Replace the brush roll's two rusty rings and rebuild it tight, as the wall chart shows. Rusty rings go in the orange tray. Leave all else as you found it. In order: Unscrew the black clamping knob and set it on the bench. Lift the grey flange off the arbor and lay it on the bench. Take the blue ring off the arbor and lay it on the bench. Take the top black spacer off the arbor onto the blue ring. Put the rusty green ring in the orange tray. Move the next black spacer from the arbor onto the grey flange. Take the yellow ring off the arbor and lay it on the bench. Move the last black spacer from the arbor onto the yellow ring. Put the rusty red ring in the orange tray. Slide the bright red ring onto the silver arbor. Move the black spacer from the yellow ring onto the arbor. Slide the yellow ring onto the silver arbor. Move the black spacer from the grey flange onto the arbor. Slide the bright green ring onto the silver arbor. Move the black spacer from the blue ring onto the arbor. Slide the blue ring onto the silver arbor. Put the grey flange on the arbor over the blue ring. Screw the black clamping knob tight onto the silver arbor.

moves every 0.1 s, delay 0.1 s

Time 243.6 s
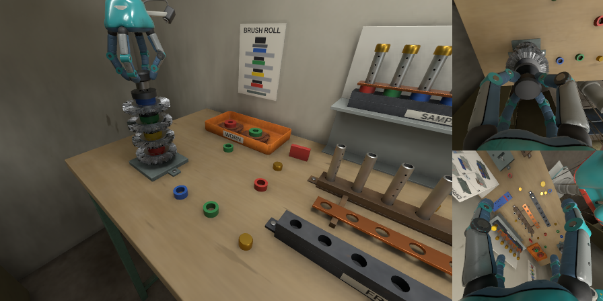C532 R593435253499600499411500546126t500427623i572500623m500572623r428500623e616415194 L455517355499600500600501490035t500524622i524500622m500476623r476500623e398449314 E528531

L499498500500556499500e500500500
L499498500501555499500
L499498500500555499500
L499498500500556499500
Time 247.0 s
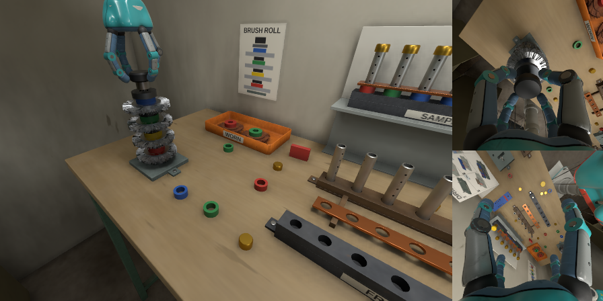C532 R593435253499600499411500546126t500427623i572500623m500572623r428500623e616415194 L455517355500600500548500588051t500532623i532500623m500468623r467500623e398447314 E528531

L499499500499440501500
L499499500500439501500e502496500
L500499499500439501500
L500498499500440501500
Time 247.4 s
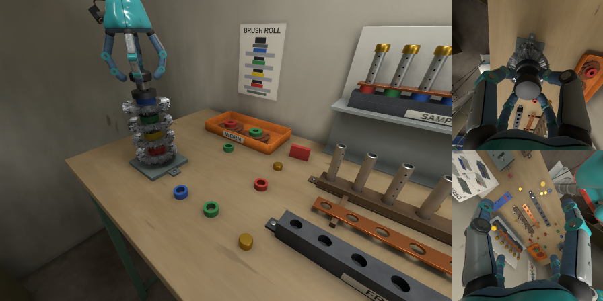C532 R593435253499600499411500546126t500427623i572500623m500572623r428500623e616415194 L455517355500600500462500592051t500532623i532500623m500468623r467500623e399446314 E528531

L500498499499440501500
L500498499500440501500e502494499
L500499499500441501500
L500499499500449501500
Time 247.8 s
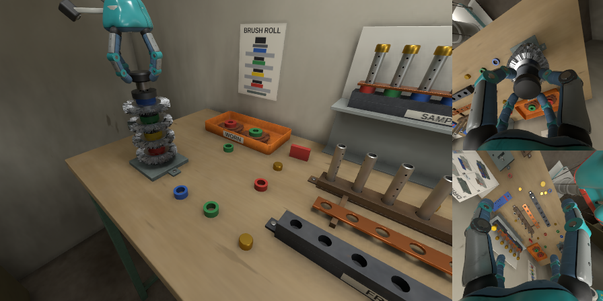C532 R593435253499600499411500546126t500427623i572500623m500572623r428500623e616415194 L455517355500600500404500529051t500532623i532500623m500468623r467500623e399444314 E528531

L499498500500461500500
L499498500500478500500
hold
L500499499500499500500
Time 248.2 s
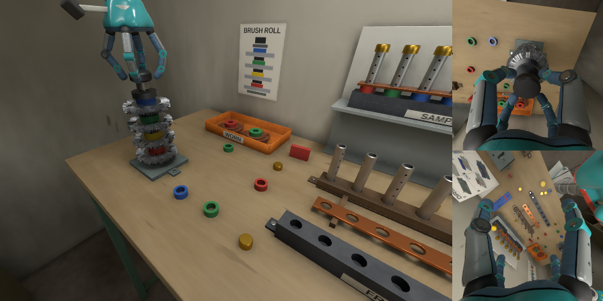C532 R593435253499600499411500546126t500427623i572500623m500572623r428500623e616415194 L455517355500600500402500482051t500532623i532500623m500468623r467500623e400443314 E528531

hold
Lt500497500i496500500m500504500r504500500
Lt500496500m500505500r505500500
Li496500500r505500500
Lt500496500i496500500m500505500r505500500
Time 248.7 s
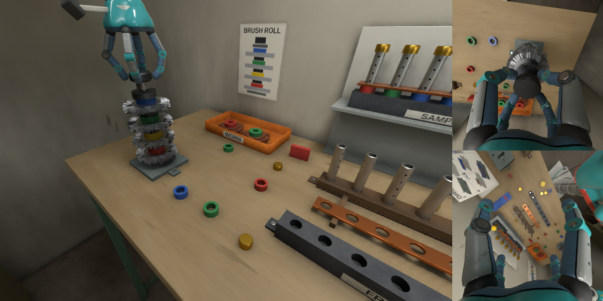C532 R593435253499600499411500546126t500427623i572500623m500572623r428500623e616415194 L455517355500600500402500482045t500529623i529500623m500471623r471500623e400444314 E528531

L499499499500501500500t500496500i496500500m500505500r505500500
Li496500500m500505500r505500500
L499499499500504500500t500496500i495500500m500500499r505500500
L500499499500523500500t500498500i496500499m500505499r504500499
